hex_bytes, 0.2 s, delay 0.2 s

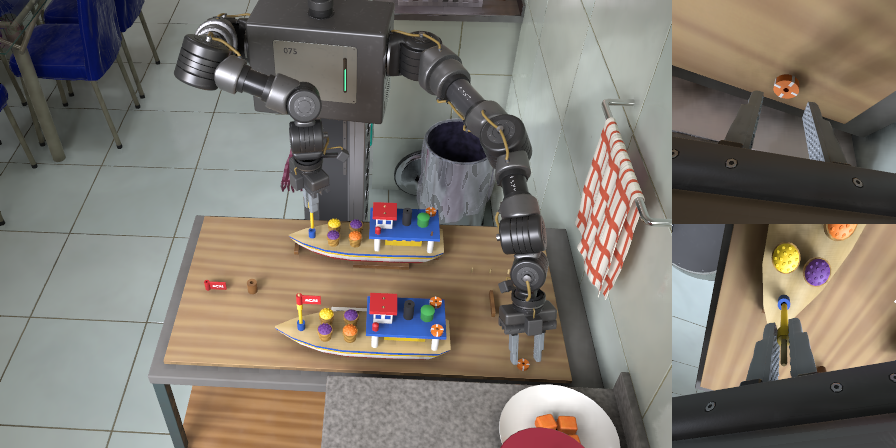R -73 1163 1258, 2 100 1, 53 0 -85, 11. L 397 1279 894, 5 92 -39, 99 0 13, 41. Base. Camera 1328, -1 70 72, 100 1 0

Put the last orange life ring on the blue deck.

80380482A800800800FFA80E7F983580B802818FCC800800800
